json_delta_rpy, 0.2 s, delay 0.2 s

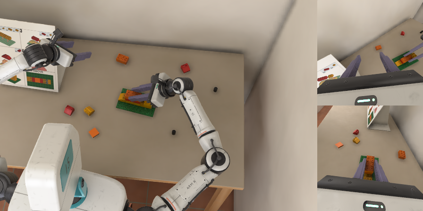R 561 -51 67, 2 74 -67, 100 -2 1, 30. L 617 176 223, 65 -24 -72, -34 -94 1, 74. Base. Camera -165 -304 1520, 43 9 -90, 24 -97 2

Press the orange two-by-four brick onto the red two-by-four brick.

{"right": {"position": {"x": -0.6, "y": -0.7, "z": 0.1}, "rotation": {"roll": -0.4, "pitch": 0.3, "yaw": 0.0}, "grip": 0.33}}
